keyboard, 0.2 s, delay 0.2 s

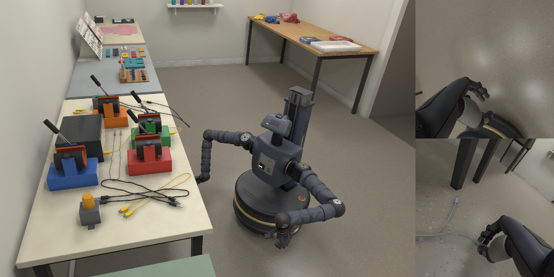R -47 1655 1953, -12 99 1, -42 -6 90, 5, tips 15 35 125, 23 55 126, 6 55 126, -10 42 56, -22 42 51. L 412 1334 1156, -22 74 64, -60 -62 51, 28, tips 15 -26 124, 24 -69 125, 7 -68 125, -10 -40 66, -22 -39 59. Base. Camera 1711, 2 52 85, 100 -4 0

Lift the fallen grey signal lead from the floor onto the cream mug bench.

R> a1 f10 w1 x5 thumb -2 -16 7 index 2 7 3 middle 0 9 4
